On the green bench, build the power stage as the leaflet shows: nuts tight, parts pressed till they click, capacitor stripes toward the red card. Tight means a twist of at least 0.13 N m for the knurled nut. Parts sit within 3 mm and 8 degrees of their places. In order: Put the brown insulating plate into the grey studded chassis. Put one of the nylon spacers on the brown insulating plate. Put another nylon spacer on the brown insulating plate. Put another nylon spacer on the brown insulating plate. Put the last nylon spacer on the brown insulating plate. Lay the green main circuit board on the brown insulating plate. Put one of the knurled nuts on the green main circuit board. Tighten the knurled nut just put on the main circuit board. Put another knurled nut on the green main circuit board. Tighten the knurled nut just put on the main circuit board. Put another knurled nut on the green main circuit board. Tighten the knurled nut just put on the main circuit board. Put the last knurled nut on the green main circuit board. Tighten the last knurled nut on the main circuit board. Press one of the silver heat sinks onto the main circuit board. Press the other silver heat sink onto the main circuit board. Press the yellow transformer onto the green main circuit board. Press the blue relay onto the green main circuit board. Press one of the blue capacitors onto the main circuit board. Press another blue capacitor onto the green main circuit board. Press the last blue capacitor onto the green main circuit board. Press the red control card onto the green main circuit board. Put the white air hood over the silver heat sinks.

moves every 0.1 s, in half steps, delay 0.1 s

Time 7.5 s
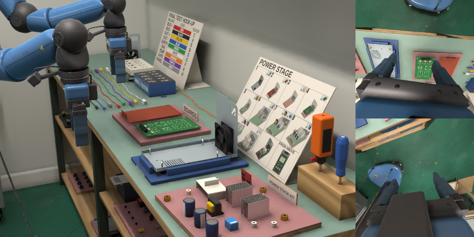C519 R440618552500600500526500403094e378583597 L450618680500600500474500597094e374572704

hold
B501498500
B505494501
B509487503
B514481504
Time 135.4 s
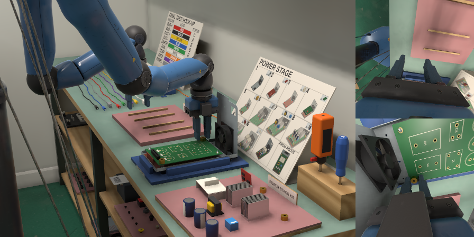C519 R514664666500600500414500449023e467596601 L463647695500600500593500536050e395611659

R498498499500384500500
R500498500500384500500
R500500500500384500500
R500500500500384500500
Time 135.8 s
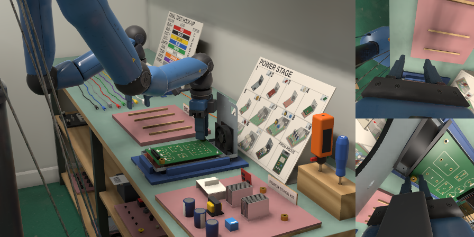C519 R514664665500600500486500401023e467596601 L463647695500600500593500536050e395611659

R500500500500382500500
R500500500500384500500
R500498500500384500500
R500498500498384499500
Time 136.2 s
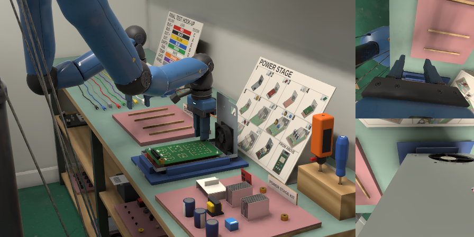C519 R514664665500600500569501428023e467596601 L463647695500600500593500536050e395611659

R500500500501384498500
R500500500500384500500
R501500498500384500500
R500500500500384500500
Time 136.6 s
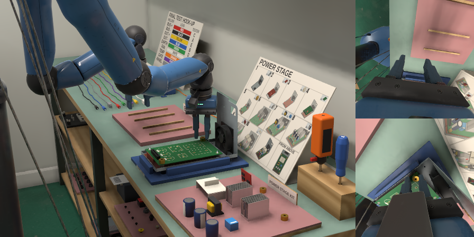C519 R514664665500600500600500509023e467596601 L463647695500600500593500536050e395611659

R502506501500384500500
R505512504500392500486
R504514501500434500500
R502504501501478498500
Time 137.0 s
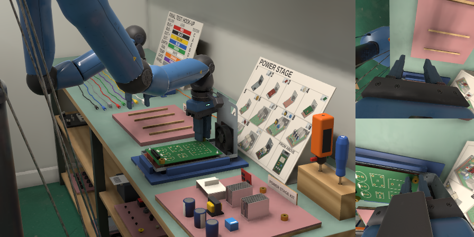C519 R515666666500600500568500573020e468595602 L463647695500600500593500536050e395611659

hold
hold
hold
hold
R498500499500548500500
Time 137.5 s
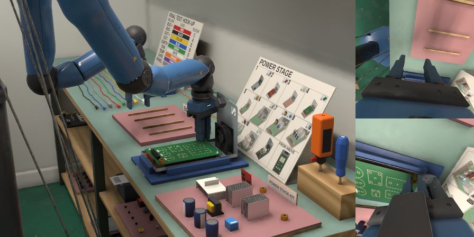C519 R515666666500600500567500574017e468595602 L463647695500600500593500536050e395611659

R498500499500598500500
R500500500500612500500
R500500500500614500500
R500500500500614500500
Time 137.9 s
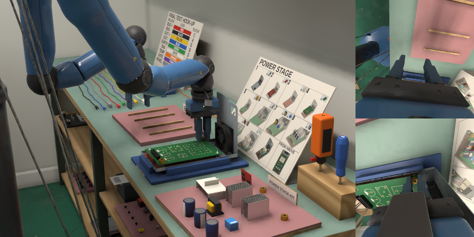C519 R515666666500600500597500525017e468595602 L463647695500600500593500536050e395611659

R500500500500614500500
R500500500500614500500
R500500500502614501500
R500500500502614501500
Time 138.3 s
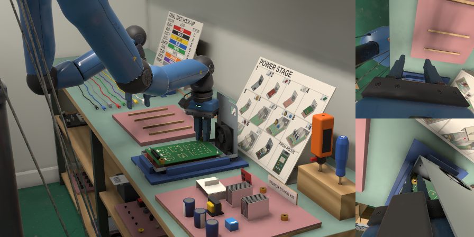C519 R515666666500600500581500441017e468595602 L463647695500600500593500536050e395611659

R500500500500614500500
R501500498500616500500
R501500498500608500500
R500500500500460500500
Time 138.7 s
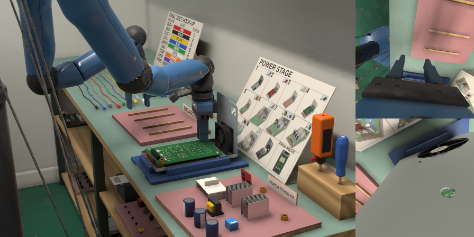C519 R515666666500600500496500400016e468595602 L463647695500600500593500536050e395611659

hold
hold
hold
hold
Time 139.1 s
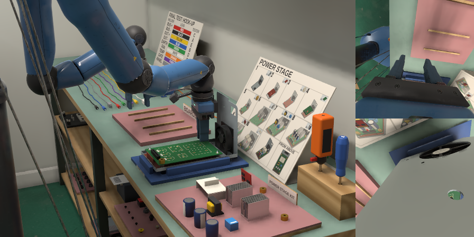C519 R515666666500600500523500403016e468595602 L463647695500600500593500536050e395611659

R498498499500542500500
R497498500500580500500
R497498500500558500500
R497498500500520500500
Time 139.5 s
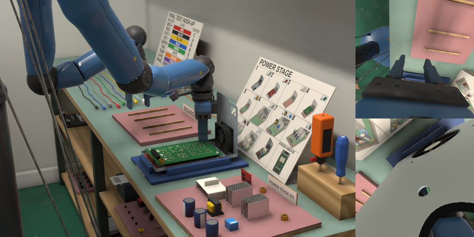C519 R515666666500600500489500401016e468595602 L463647695500600500593500536050e395611659

hold
hold
R498498499500538500500
R498498499500574500500
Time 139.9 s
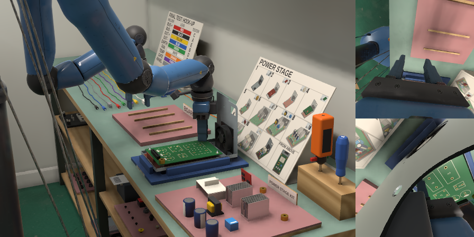C519 R515666666500600500485500401016e468595602 L463647695500600500593500536050e395611659

R498498499500584500500
R500498500500584500500
R500498500500564500500
R500498497500540500500
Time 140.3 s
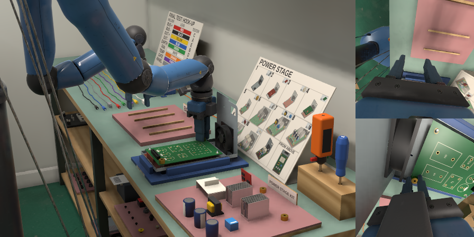C519 R515666666500600500433500426017e468595602 L463647695500600500593500536050e395611659

R500498497500530500500
R498498499500530500500
R498498499500528500500
R498498499500526500500
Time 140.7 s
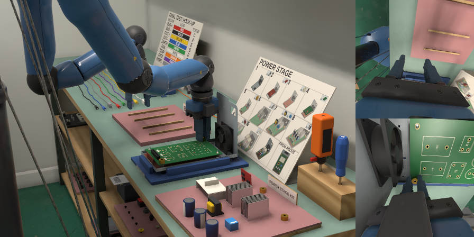C519 R515666666500600500415500447016e468595602 L463647695500600500593500536050e395611659

R498498499500518500500
hold
hold
R498498499500544500500
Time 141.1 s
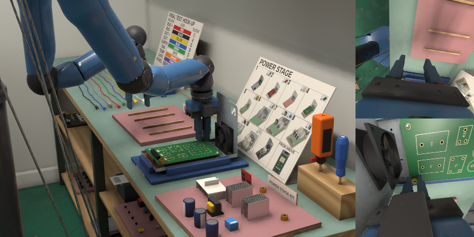C519 R515666666500600500409500458016e468595602 L463647695500600500593500536050e395611659

R498498499500580500500
R498498499500558500500
hold
hold
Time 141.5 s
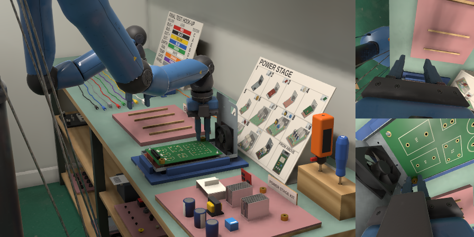C519 R515666666500600500400500495017e468595602 L463647695500600500593500536050e395611659

hold
R498498499500500500510
R498498499500500500506
hold
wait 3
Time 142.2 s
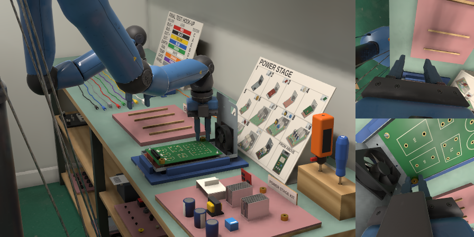C519 R515666666500600500400500495023e468595602 L463647695500600500593500536050e395611659

R500494500
R500482500
R500462500500496500500
R500444500499490502500
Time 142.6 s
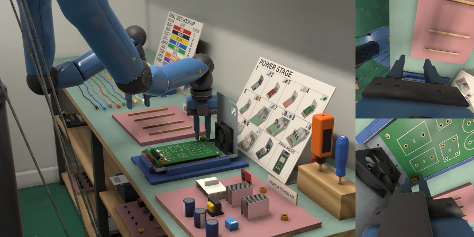C519 R515664666501600500400501495023e468595602 L463647695500600500593500536050e395611659

R502424497500482500500
R504406491500474500500
R515420464499468502508
R536460427499462502500
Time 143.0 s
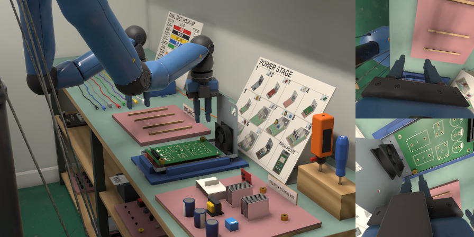C519 R516645664501600500402501479023e468596600 L463647695500600500593500536050e395611659

R548492398499458502500
R552502389500456500500
R551502391500456500500
R550500392500454500500
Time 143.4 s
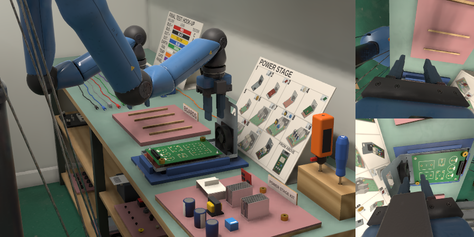C519 R525643645500600500412500452031e468600590 L463647695500600500593500536050e395611659

R549500394497452500500
R550500395497452500500
R551500393498452499500
R551500391498452499500
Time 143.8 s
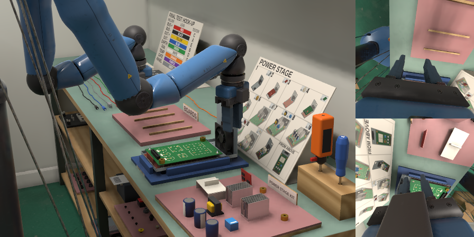C519 R536643621500600500435500424031e470603580 L463647695500600500593500536050e395611659

R551500391500454500500
R551500393500454500500
R544520410498456499500
R528558441498460499500
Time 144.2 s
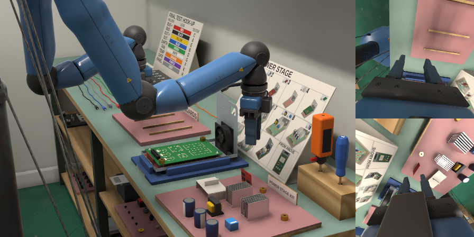C519 R548643595500600501470501405031e474603571 L463647695500600500593500536050e395611659

R514586468498464499500
R506598489498468499500
R500588500498476499500
R499568502498482499500
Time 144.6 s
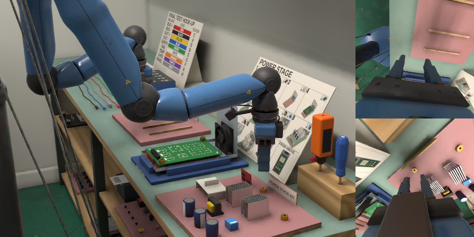C519 R551659588499600500493500400031e474603569 L463647695500600500593500536050e395611659

R499542502
R499516502501496498500
R499502502
R499500502500500500500
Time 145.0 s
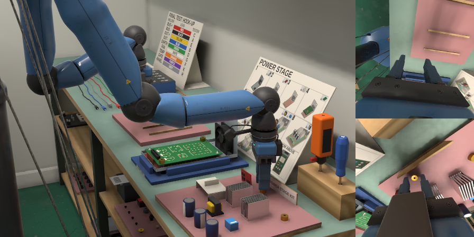C519 R551670588500600500502500400031e474603569 L463647695500600500593500536050e395611659

hold
hold
hold
R503514500
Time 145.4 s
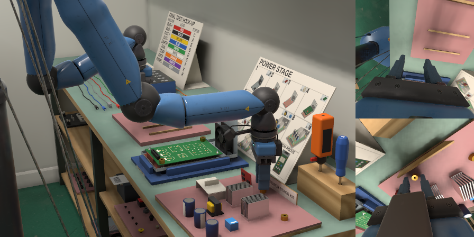C519 R551670588500600500502500400031e474603569 L463647695500600500593500536050e395611659

R503526500500500500478
R503518500
hold
R500500500
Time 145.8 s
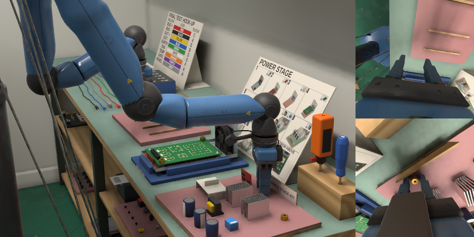C519 R552674588500600500502500400017e475602570 L463647695500600500593500536050e395611659

hold
hold
hold
R500494500
R500484500500498500500
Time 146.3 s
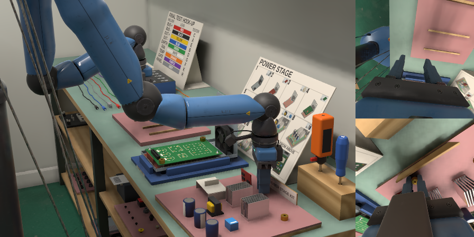C519 R552673588500600500502500400016e475603570 L463647695500600500593500536050e395611659

R500462500500482500500
R496442502500462500500
R475436519500440500500
R452444536500424500500
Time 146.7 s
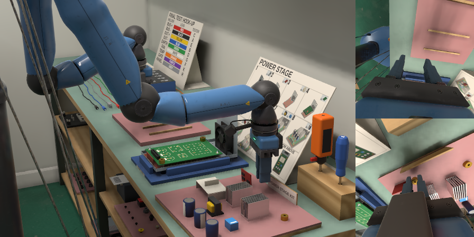C519 R551664589500600500523500403016e474603569 L463647695500600500593500536050e395611659

R437468550499416502500
R429490556499412502500
R426500557500410500500
R431500553502412501500
